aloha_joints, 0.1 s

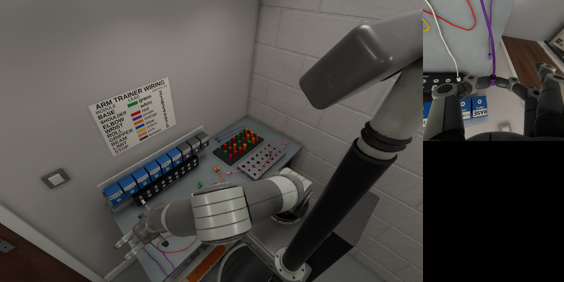R joints -91 50 -43 120 -44 -19 25, 453 440 183, 46 28 -84, -22 96 20, 6, tips 0 -17 157, 30 95 176, 0 12 160, -30 95 176. Torso joints 964. Base. Camera -52 457 1084, 55 -50 -67, -68 -73 -2
[-1.585, 0.878, -0.745, 2.101, -0.773, -0.333, 0.430, 0.04, 0.000, -0.017, 0.157, 0.030, 0.095, 0.176, 0.000, 0.012, 0.160, -0.030, 0.095, 0.176, 0.964, 0.000, 0.000, 0.000]

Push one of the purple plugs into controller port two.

[-1.635, 0.721, -0.753, 2.180, -0.840, -0.232, 0.410, 0.00, 0.000, 0.001, 0.145, 0.030, 0.094, 0.176, 0.000, -0.015, 0.142, -0.030, 0.094, 0.176, 0.964, 0.000, 0.000, 0.000]
